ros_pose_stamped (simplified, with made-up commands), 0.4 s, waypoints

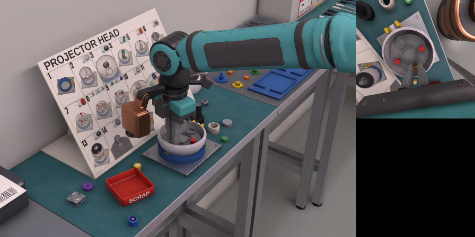R 649 85 69, 0 0 -100, -99 15 0, 11. Camera -72 837 803, 57 -61 -55, -73 -69 1
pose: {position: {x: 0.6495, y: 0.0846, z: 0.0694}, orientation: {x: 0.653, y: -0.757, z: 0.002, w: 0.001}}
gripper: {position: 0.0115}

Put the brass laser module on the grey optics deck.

pose: {position: {x: 0.6501, y: 0.0848, z: 0.0682}, orientation: {x: 0.653, y: -0.757, z: 0.002, w: 0.001}}
gripper: {position: 0.0265}
